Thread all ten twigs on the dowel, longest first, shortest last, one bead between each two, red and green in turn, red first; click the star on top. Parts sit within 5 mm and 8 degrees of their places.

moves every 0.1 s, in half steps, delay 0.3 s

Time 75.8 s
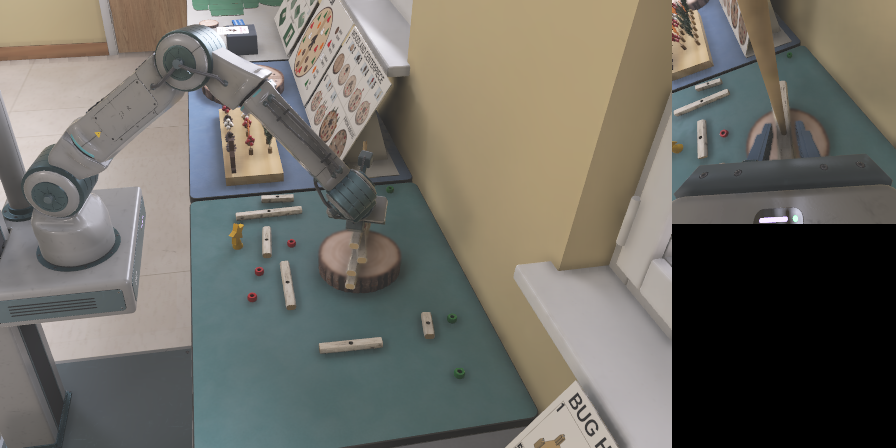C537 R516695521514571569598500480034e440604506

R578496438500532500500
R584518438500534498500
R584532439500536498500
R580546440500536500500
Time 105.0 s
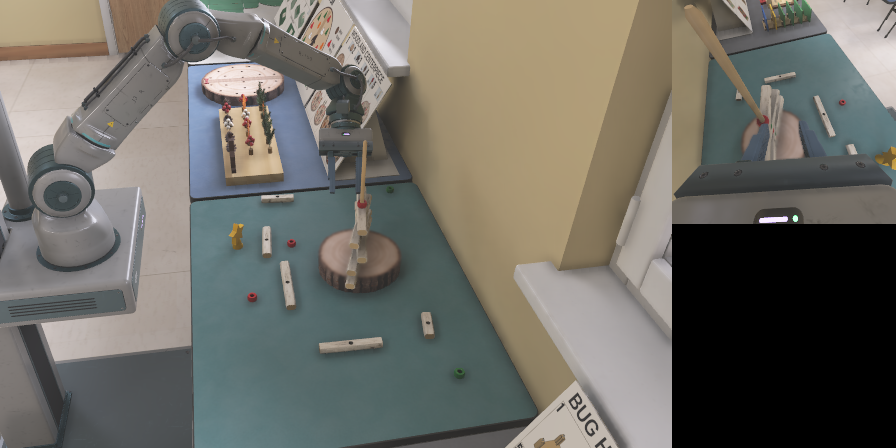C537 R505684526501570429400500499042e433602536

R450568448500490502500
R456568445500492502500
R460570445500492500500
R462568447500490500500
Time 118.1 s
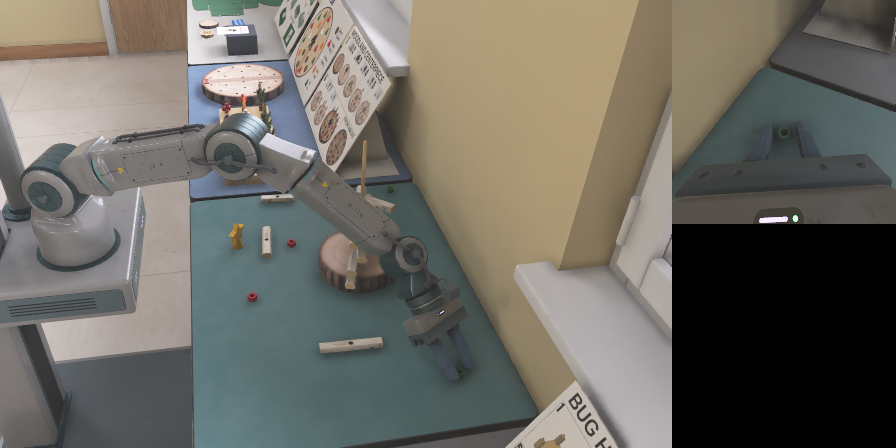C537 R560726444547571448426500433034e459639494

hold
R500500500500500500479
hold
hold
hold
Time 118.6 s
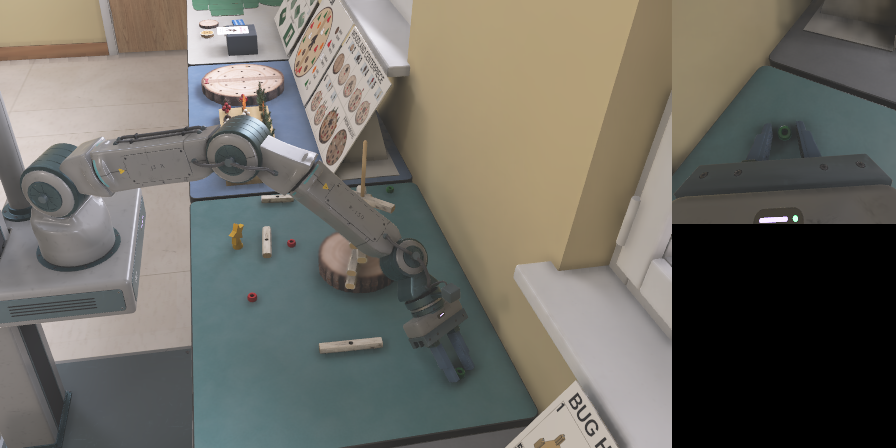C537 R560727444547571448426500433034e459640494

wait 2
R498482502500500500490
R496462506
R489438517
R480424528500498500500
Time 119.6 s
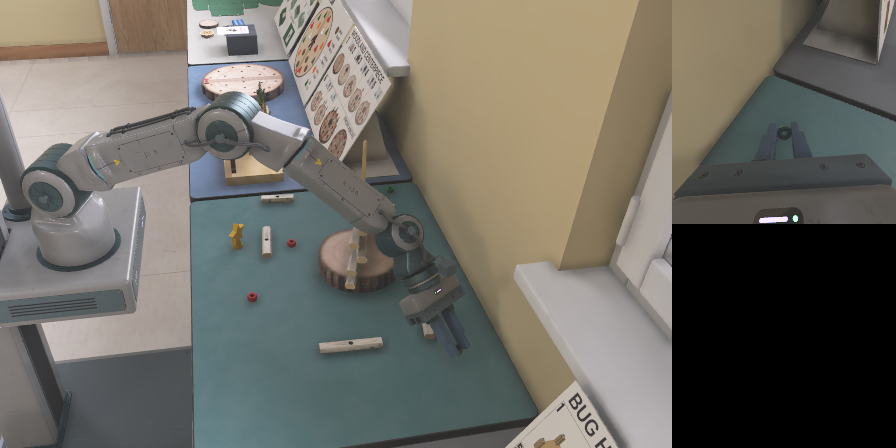C537 R558713448548571448426501432019e456630496

R462418559500492502500
R465420561500492502500
R464420561502492502500
R465420563502492502500
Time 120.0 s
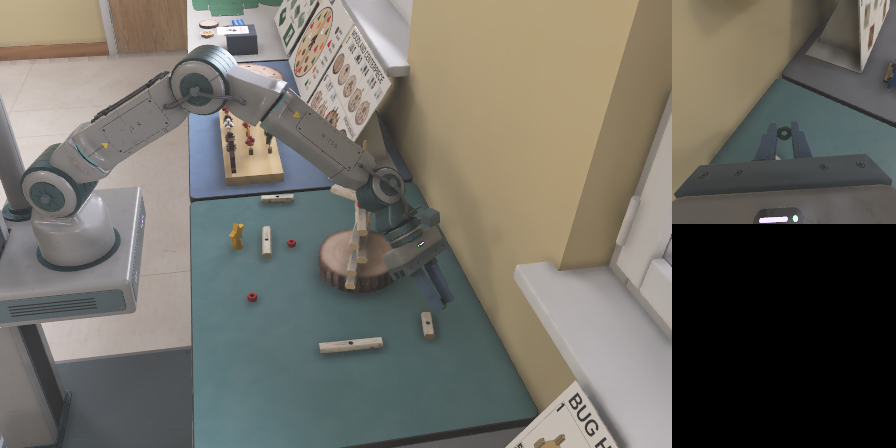C537 R550695459551571451430500428019e446612502

R463422563500492500500
R465424565500492500500
R463424567500492500500
R463426567500492500500
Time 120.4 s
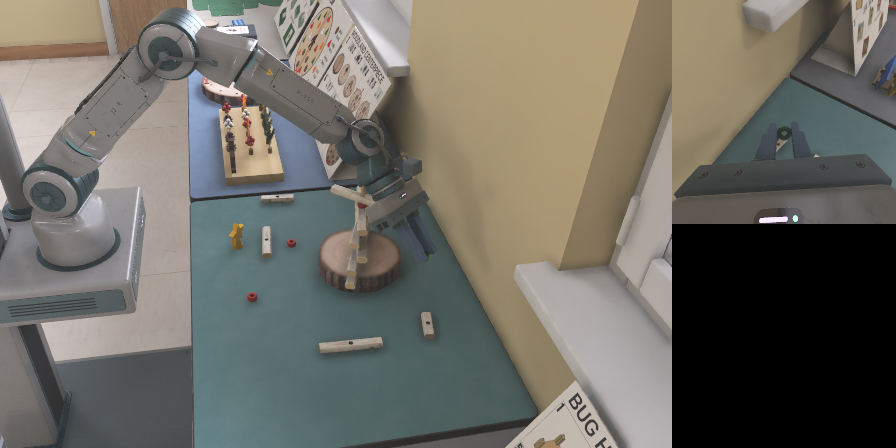C537 R542678472553572455435500424019e434598506

R463428569500492500500
R463432573500492500500
R462434575500492500500
R458440577500492500500
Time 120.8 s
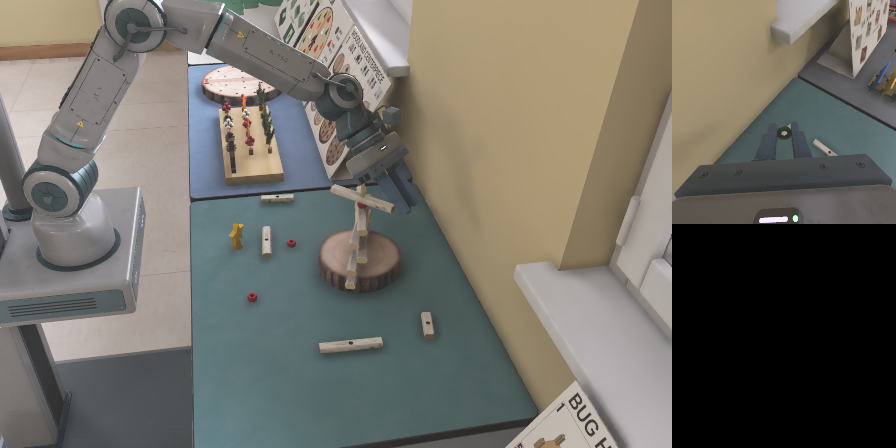C537 R534662487556571458440500420019e421588509

R458446581500492500500
R458454581498492500500
R460468575498494500500
R467484567500496500500
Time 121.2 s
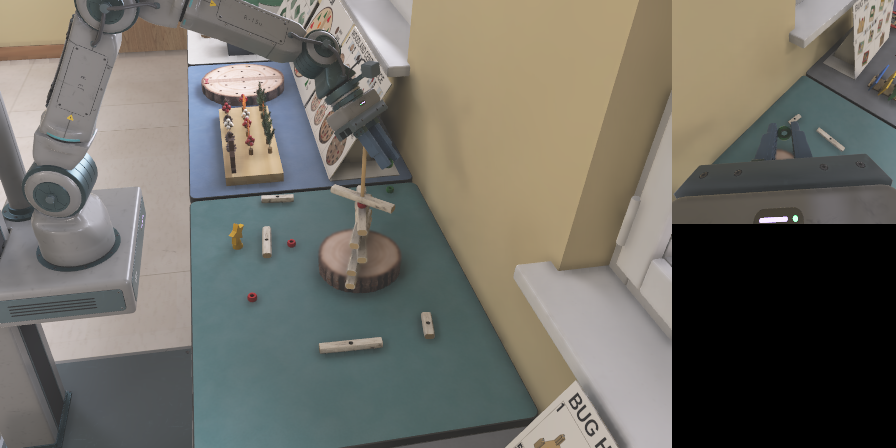C537 R525649503559571461445500417019e409581513

R479504546
R490516525
R499516508
R500510502
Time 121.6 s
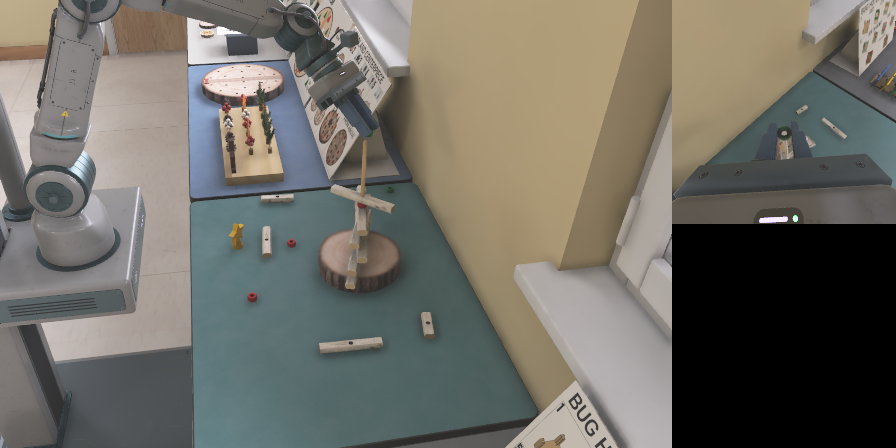C537 R518643518561571463448500415019e401578516

hold
R500502500
hold
hold
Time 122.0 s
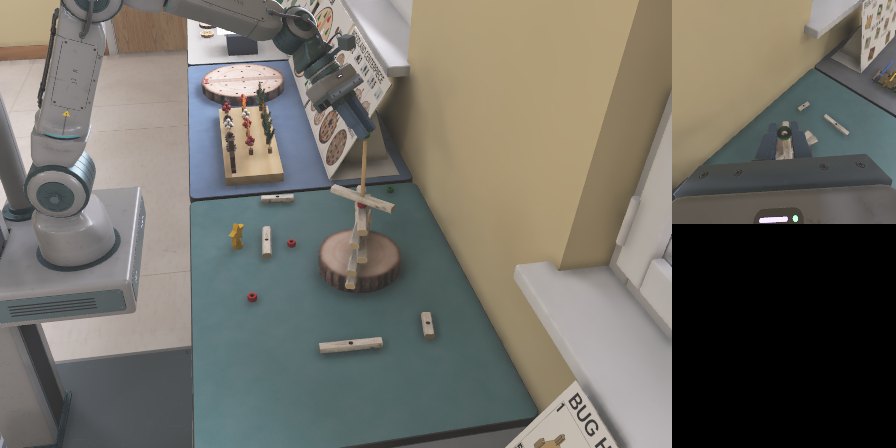C537 R517646520560571463448500415019e401578517

hold
R500506498
R500514498
R500520500
R500526500
R500542500
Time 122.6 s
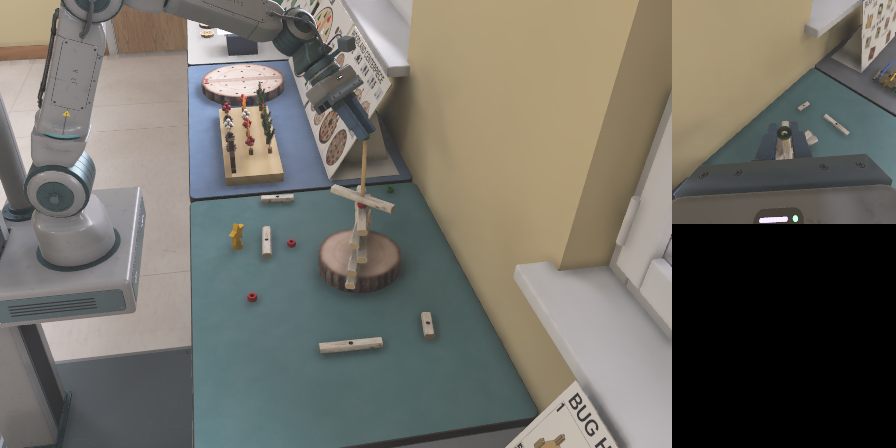C537 R517647520560571463448500415019e401578517

R500562500
R500582500
R500596500
R500592500
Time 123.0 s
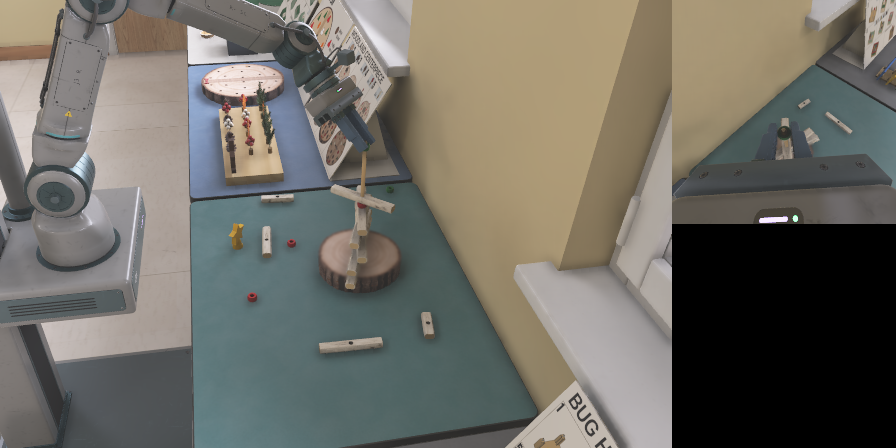C537 R517654520560571463448500415019e403579517

R500576502500498500500
R500550500
R500528500500500500513
R500512500
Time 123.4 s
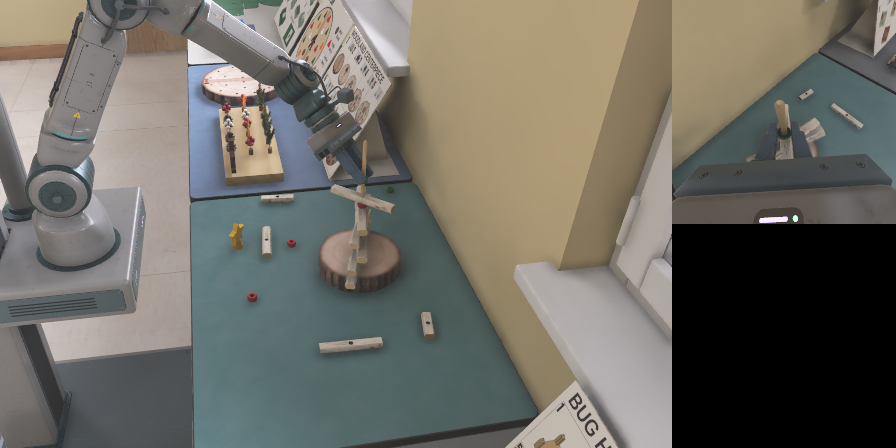C537 R517673520560571463448500415019e410582520

R500504500500500500500
hold
hold
hold
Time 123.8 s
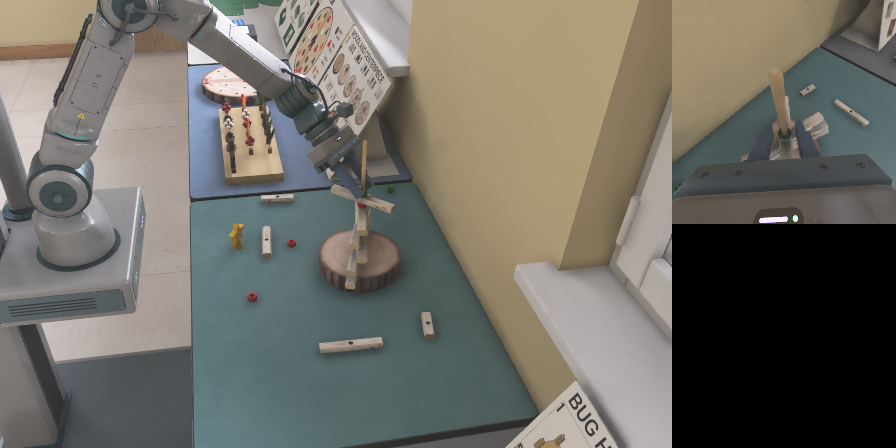C537 R517679520560571463448500415032e414584522

R486492503500500500510
R470484506
R456482497500498500500
R451488484502496502500
R453500461502490504500
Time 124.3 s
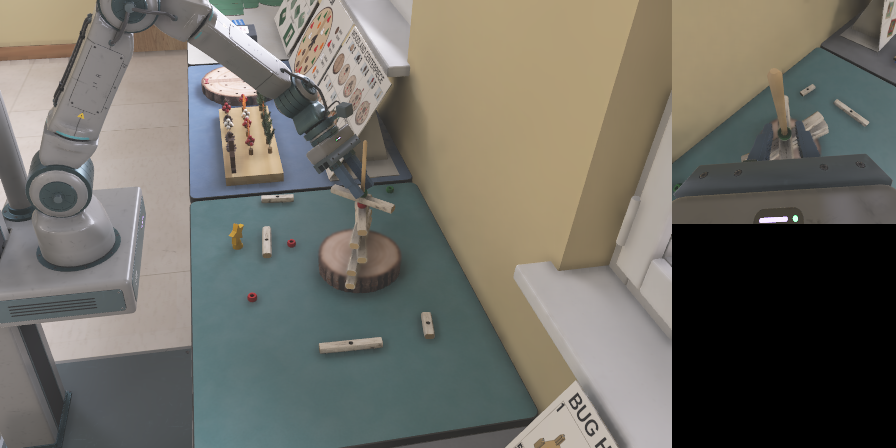C537 R516678520560571463448500414041e413584522

R460516443502482506500
R472534428505476510500
R486546421505474514500
R498554418505474514500
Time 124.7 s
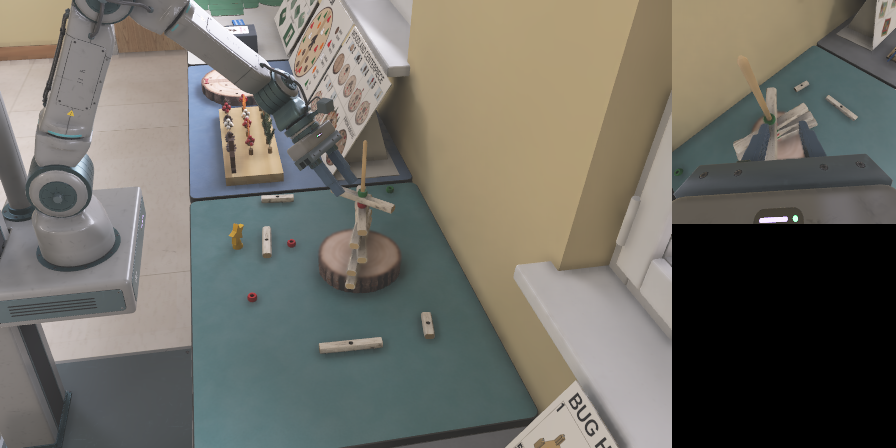C537 R507676517561572466451500413042e404579519

R504558419505474514500
R506554425503474512500
R511550431503476508500
R513548435502478506500
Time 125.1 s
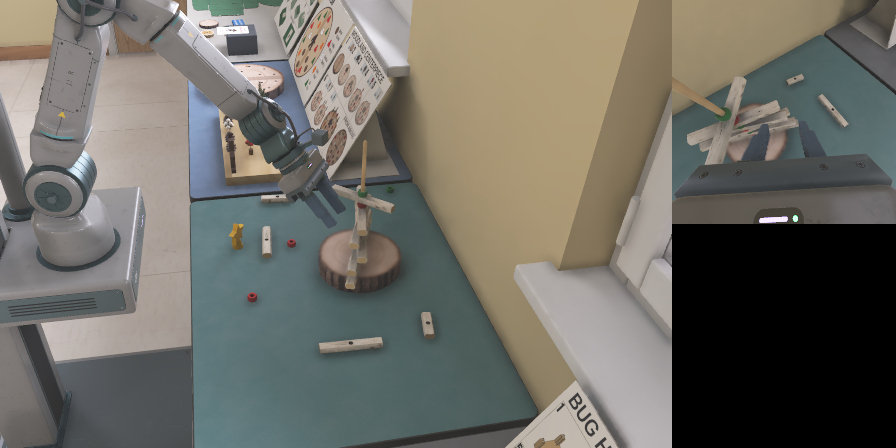C537 R503685501560577479468500405042e403579512

R513550433500478506500
R513550429500476504500
R512554425500474502500
R512556421500474502500
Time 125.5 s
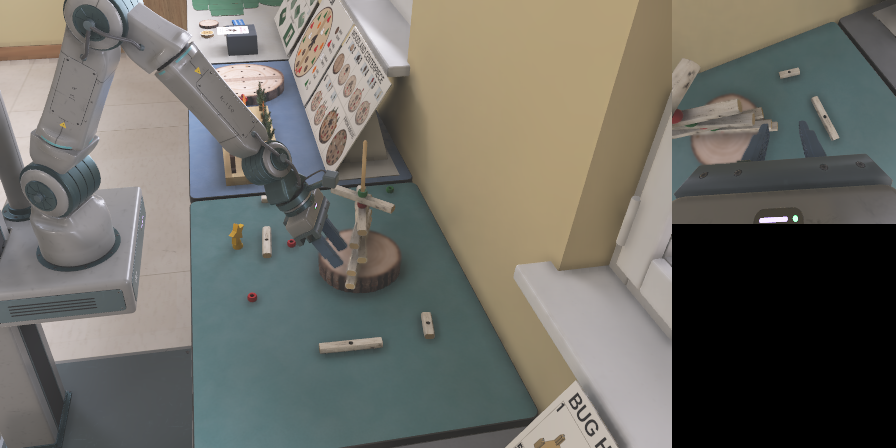C537 R505696486557581491485500401042e411584496

R510558423500474502500
R509556433500478502500
R507552455500484502500
R506542475500492502500e498558446
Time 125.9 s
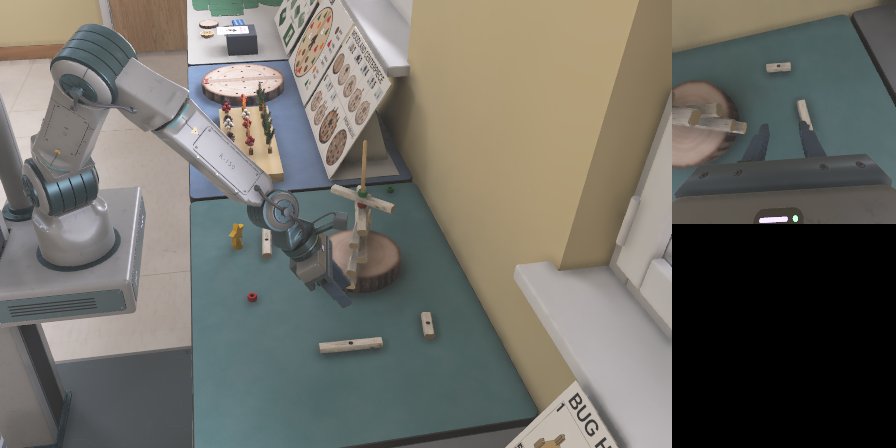C537 R508707471556583502504500400042e413596465

R503526490e502532474
R502512496e503510492
Re502500502
hold
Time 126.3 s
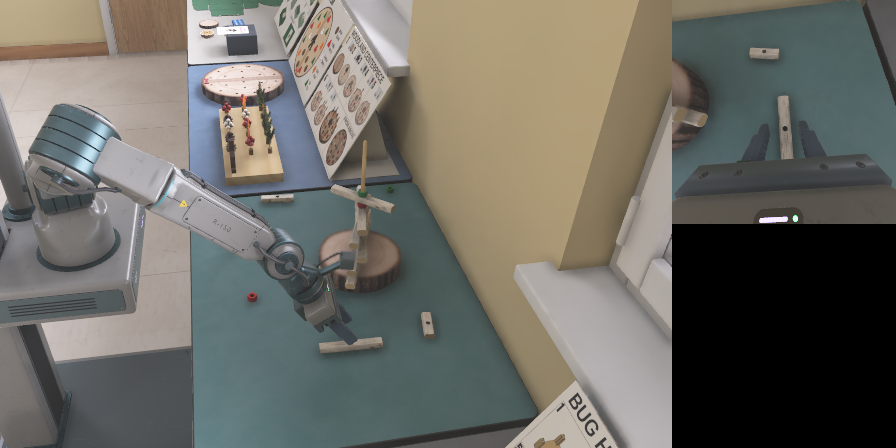C537 R510718460554584508515500401042e410613444

hold
hold
hold
R502512502
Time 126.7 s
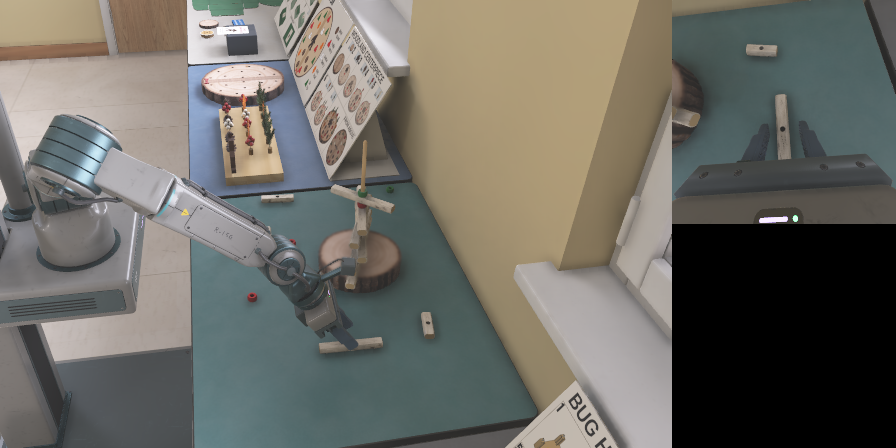C537 R510720460554584508515500401042e411615443

R504524506
R506530506500502500500
R504530504500502500493
R504522502
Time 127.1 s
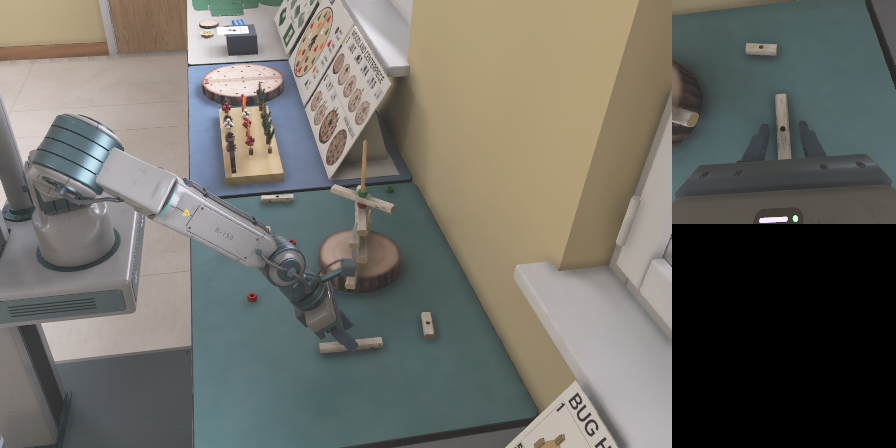C537 R510721460554584508515500401042e411615443

R502512500
hold
hold
R500500500500500500478
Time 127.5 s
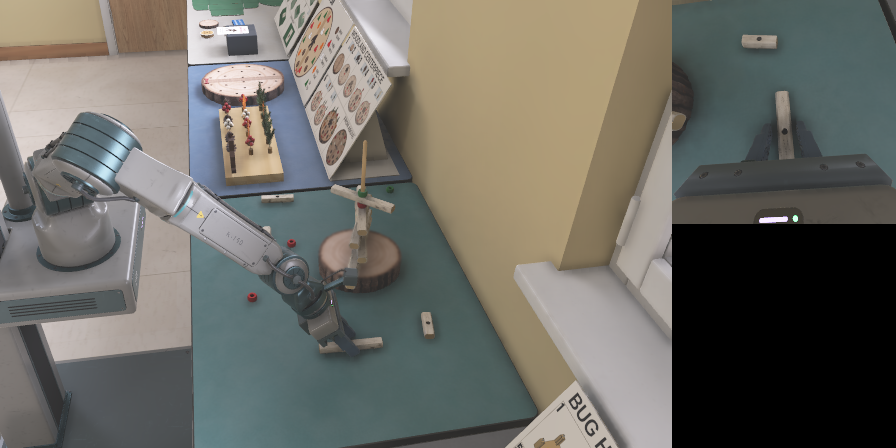C537 R511727461554584508515500401035e417616446

hold
hold
hold
R500500500500500500492
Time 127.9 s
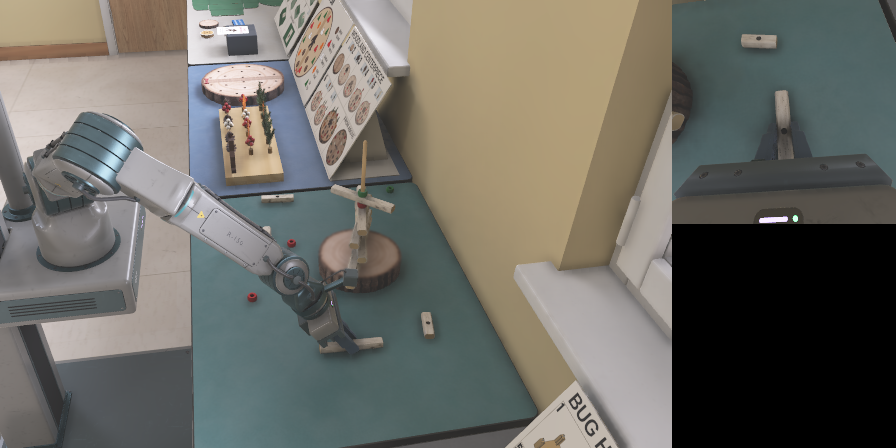C537 R511727461554584508515500401019e417616446

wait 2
R500482500
R500462500
R500438504500502500500
R501420508500504500500
R503406516500512500500
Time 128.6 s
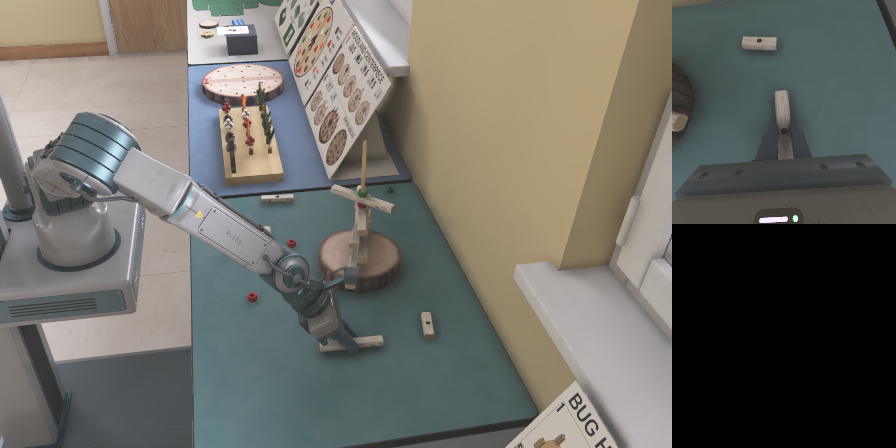C537 R511724461554584508514500401018e416616446

R504400522500518500500
R504400532500522500500
R503402534500524498500
R501404542500524498500
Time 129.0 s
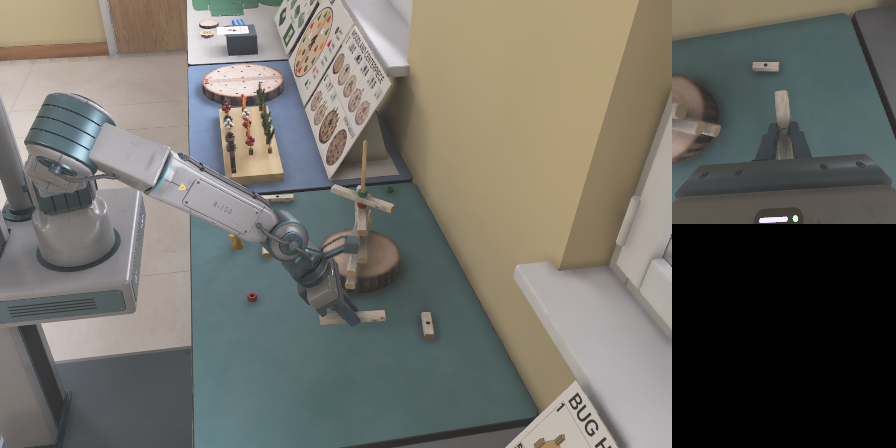C537 R512707463554584505508500400018e409609447

R500408550500524500500
R496414556500524500500
R495418561498524500500
R491422567498522500500
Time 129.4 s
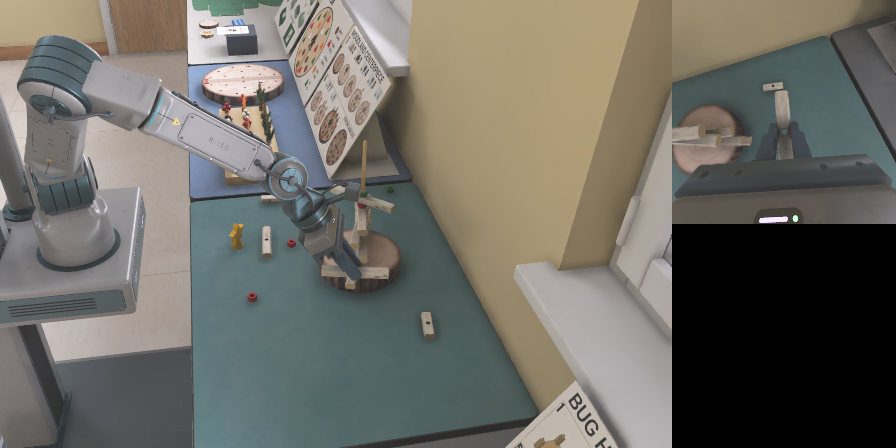C537 R512686471555583495491500400018e404594461

R491424571500524500500
R489428571500524500500
R485430573500524500500
R484432575500524500500
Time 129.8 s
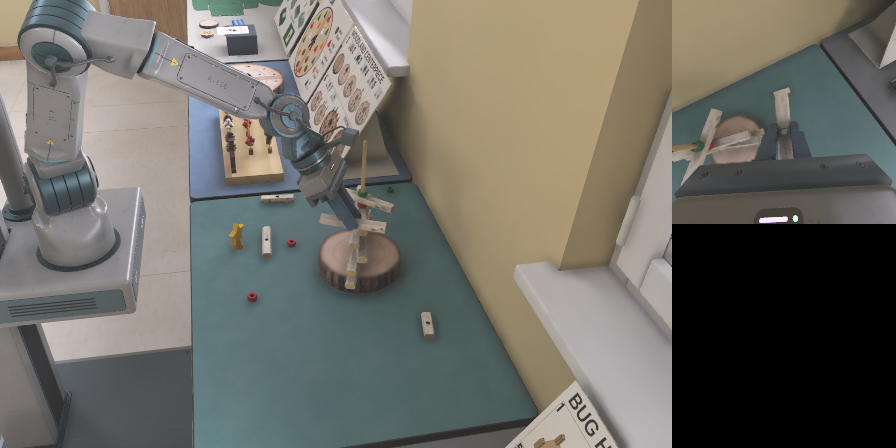C537 R511669484553583486474500403018e401584477

R484432577500524502500
R488436577500520502500e502492532
R489440573500518500500e506496524
R493450563
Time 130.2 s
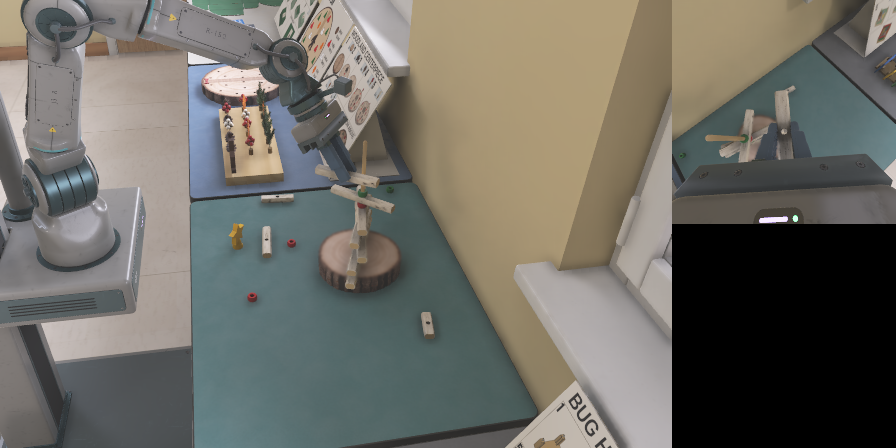C537 R507654500550583477457500409018e397579491

R498466550500504500500
R504488532
R507506516
R506510506
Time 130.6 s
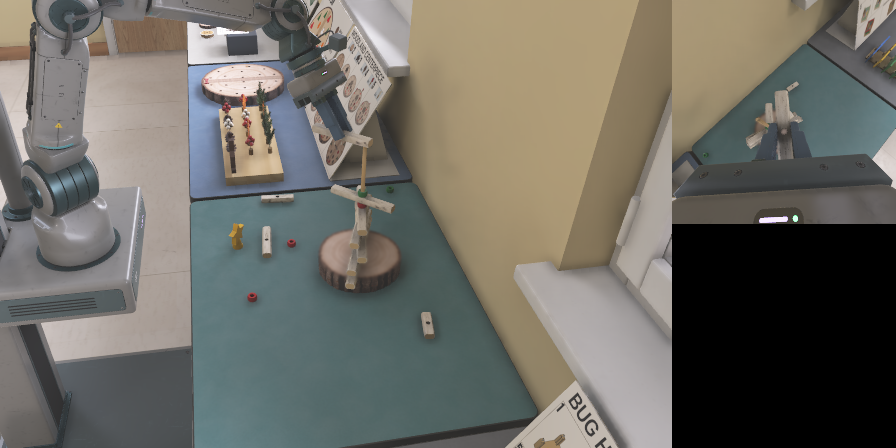C537 R505642515547584472448500414018e398578497

R502508502
hold
hold
hold
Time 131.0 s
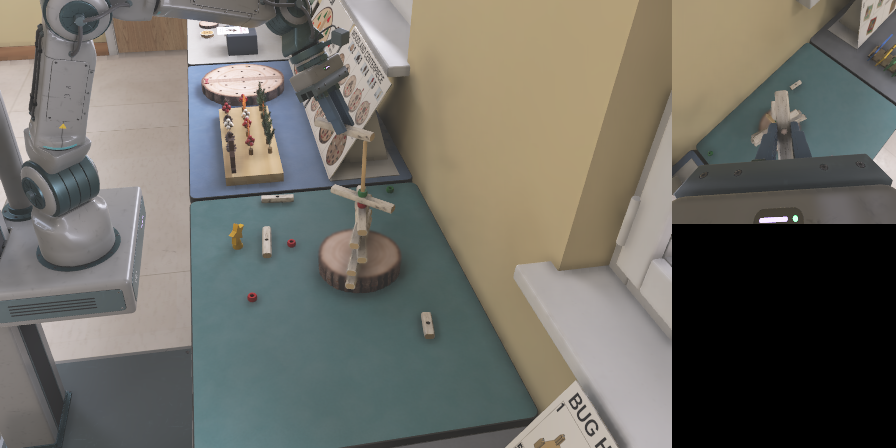C537 R506643518546584472448500414018e400579498

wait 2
R514500501
R528498504
R543502507
R545502509
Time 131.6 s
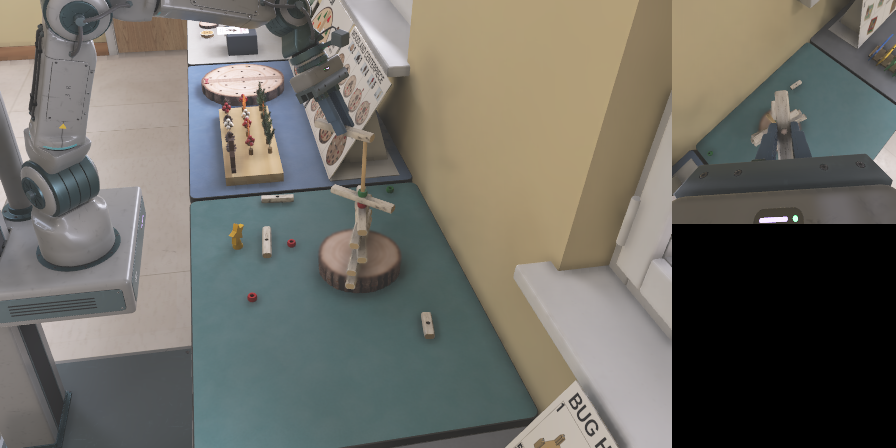C537 R506643518547584472448500414018e400579498

R537510505
R522516502
R510514499
R504508500
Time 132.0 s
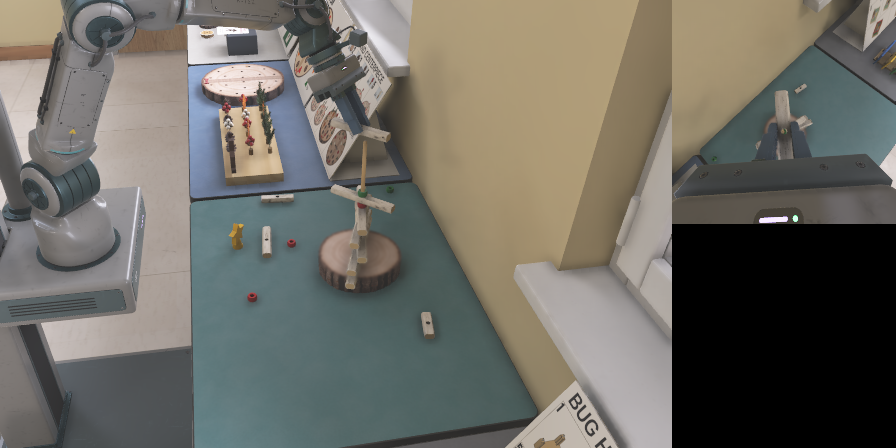C537 R515644520546584472448500414018e409582496

hold
hold
hold
hold
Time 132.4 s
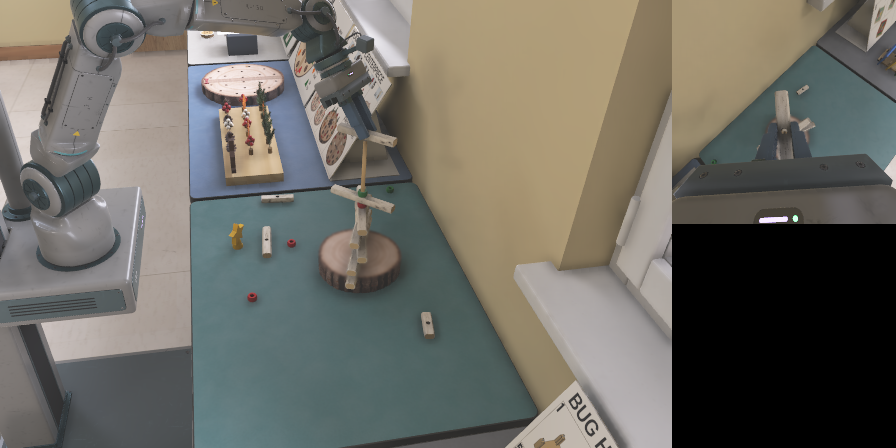C537 R517646520546584472448500414018e413584496

hold
R498506500
R496514502
R498518502
R498522502
R500536500
R500552500
R500574500
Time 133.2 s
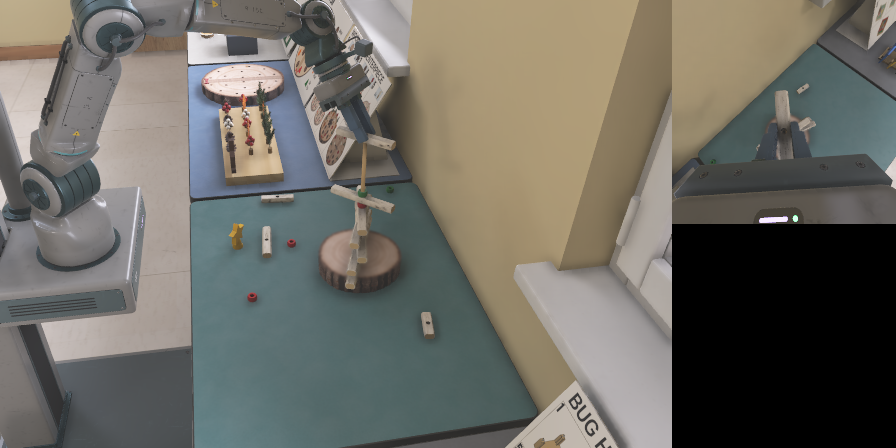C537 R517649520546584472448500414018e413584496

R500588500e527518490
R500586500
R500570500
R500546500
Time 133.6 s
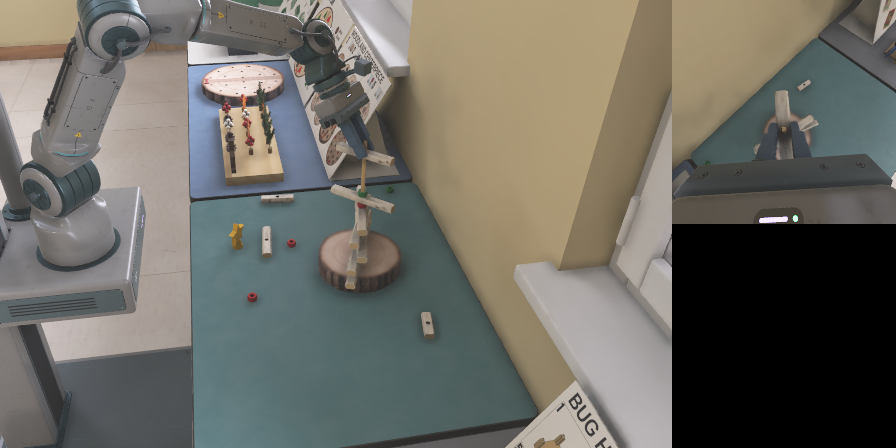C537 R517660520546584471448500415018e415586495

R500528500502500500514
hold
R500502500
hold
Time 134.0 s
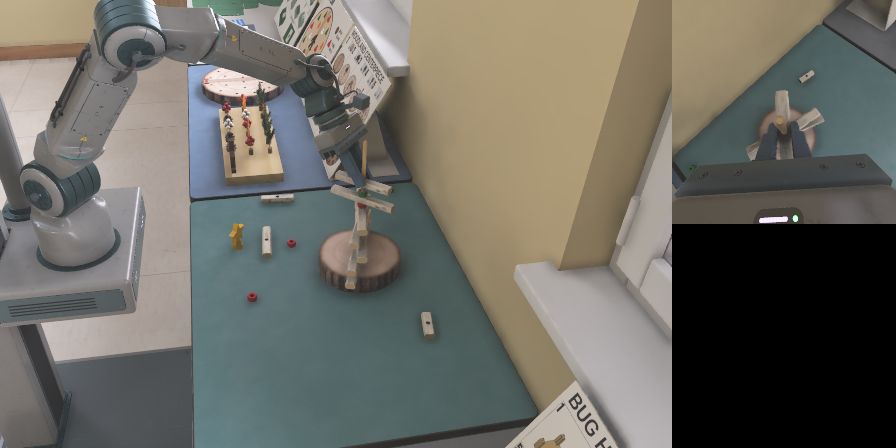C537 R517675520546584471448499415018e421589494

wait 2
R486492507500500500510
R471486518
R450484530498504496500
R437490539496508494500
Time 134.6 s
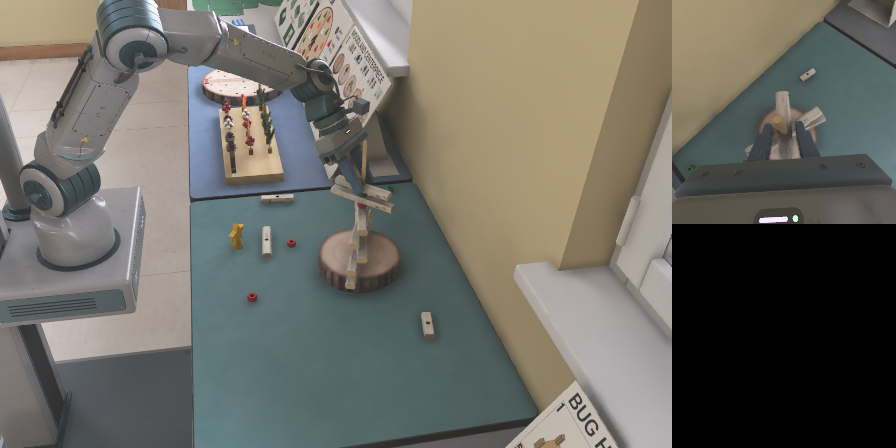C537 R517676520546584472448500415032e421590494

R425506544493512492500
R421526544493514492500
R425548538495514492500
R432564531495514492500e520508527
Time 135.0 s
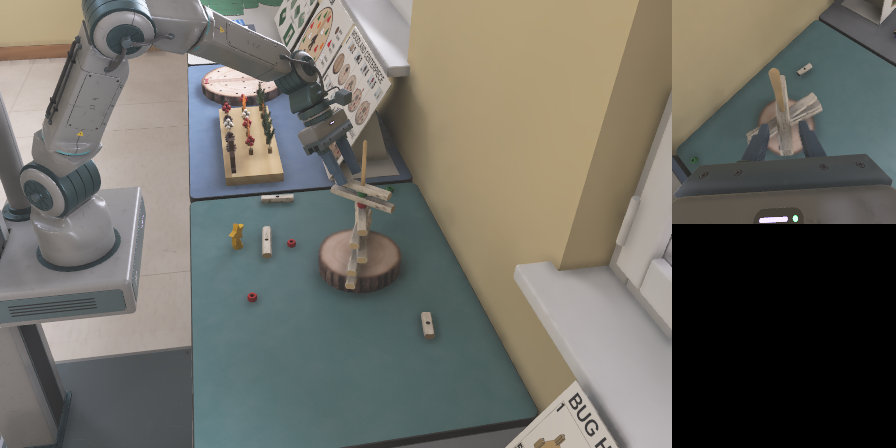C537 R507674526548583470446500416042e415585499

R442578522493514492500
R451586518493516492500
R459590515493516492500
R465592513493514492500
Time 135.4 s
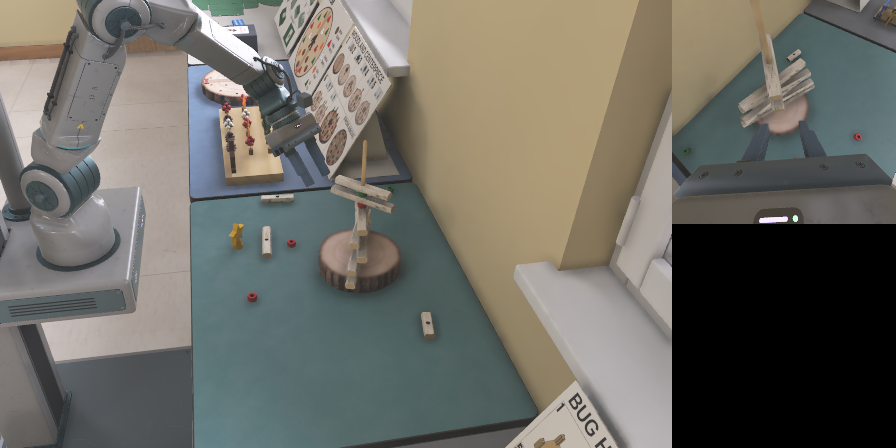C537 R491682534549578461437500422042e413583506

R471592508494512494500
R475588508496512494500e571562535
R484574503
R492556501
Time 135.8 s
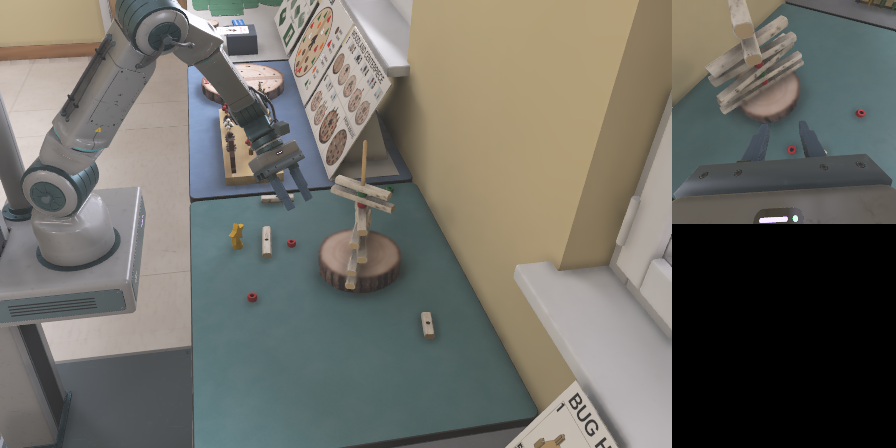C537 R482701537548573452429500429042e427592514

R496532498
R500516500
hold
hold
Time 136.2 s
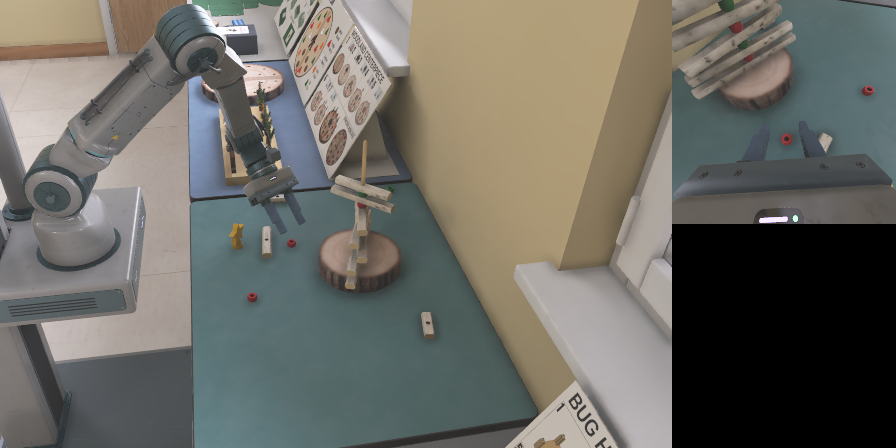C537 R478717537547571447425500433042e438603520

hold
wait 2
R500512500
R500526498
R500534498
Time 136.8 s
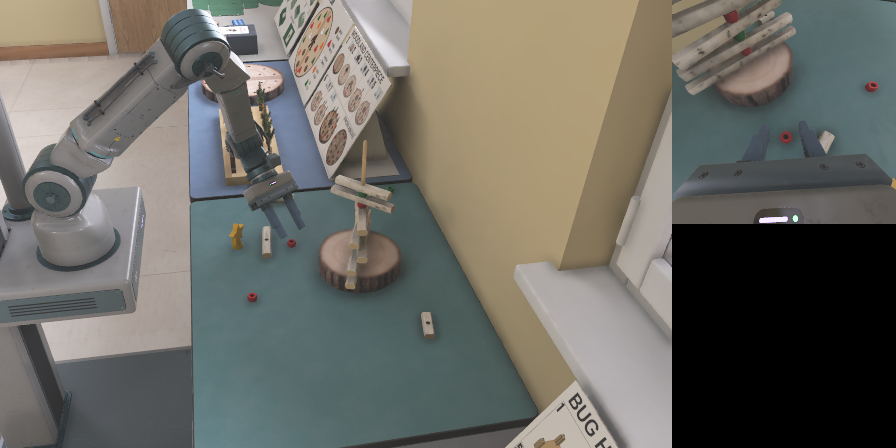C537 R478719537547571448426500433042e440604520

R498532498500500500492
R500522500
R500512500
hold
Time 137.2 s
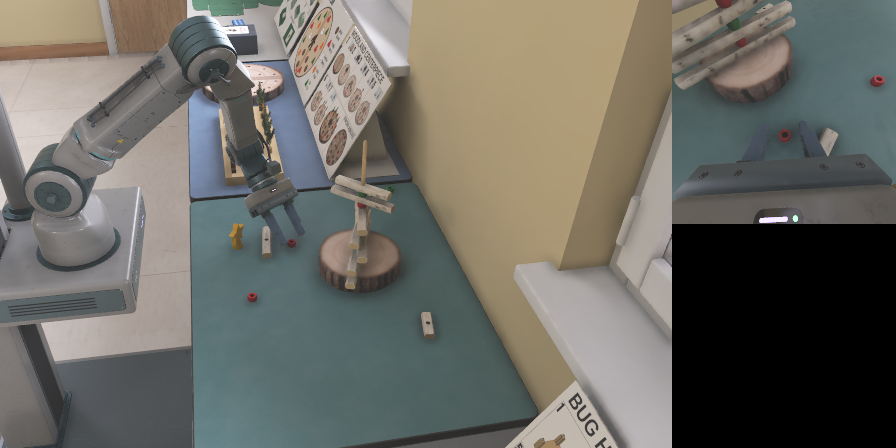C537 R478724537547571447426500433042e442607521

hold
R500500500500500500478
hold
hold
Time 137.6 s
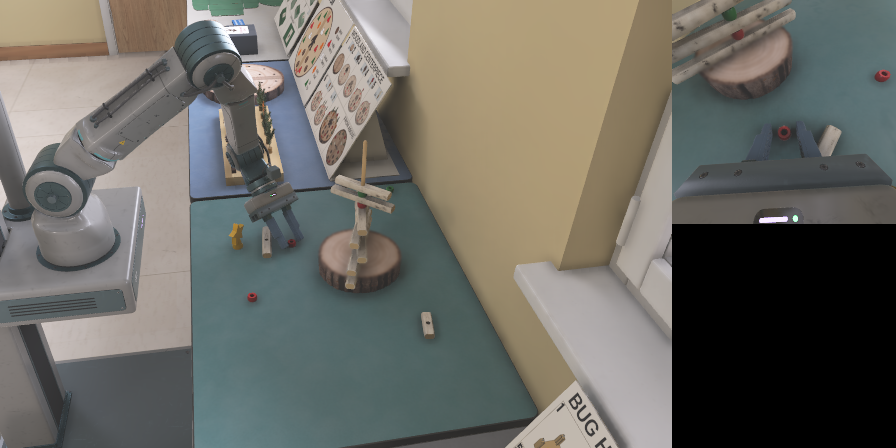C537 R478727537547571447426500433034e444610522

hold
R500500500500500500492
hold
hold
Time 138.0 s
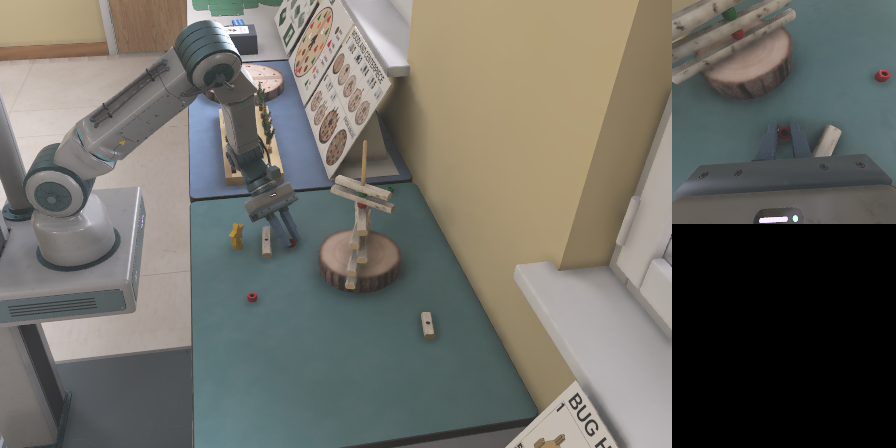C537 R478727537547571447426500433018e444610522

R502482498
R504460496e479470482
R511434491500496500500e462452471
R519416487500492500500e445438466
R527404484500490500500e431432463
R533400481500490500500e427434463
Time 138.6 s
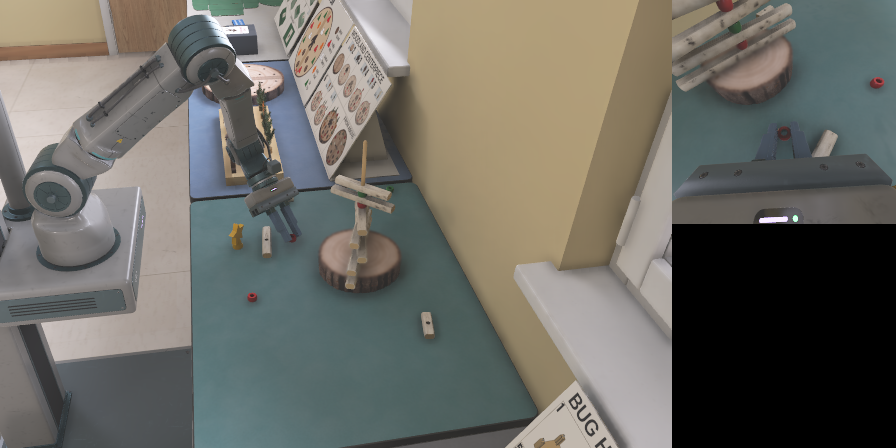C537 R479721537548571448426500433018e442607521

R539398481500488502500e425442468
R541398481498488502500e428448471
R543400483498488500500
R547402484500488500500
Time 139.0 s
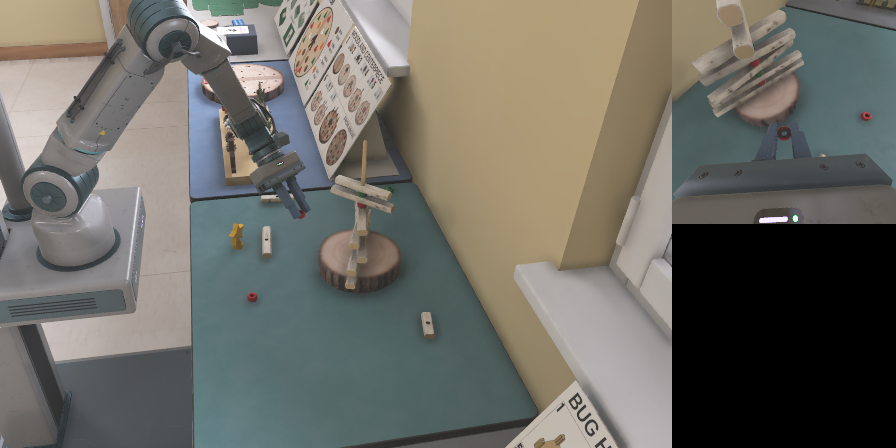C537 R485701533551571452431500428018e429593513

R549402484500488498500
R549404482500488498500
R551404482500488500500
R553404480500488500500
